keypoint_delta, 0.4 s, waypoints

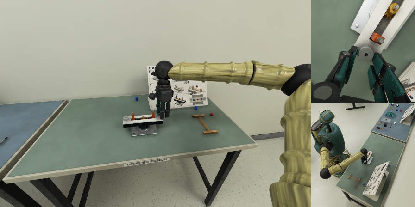R 39 396 543, 0 100 0, -38 0 92, 34. Head -14 32. Camera 488, 0 53 85, 100 0 0

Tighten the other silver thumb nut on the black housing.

R490500510516500533486500465
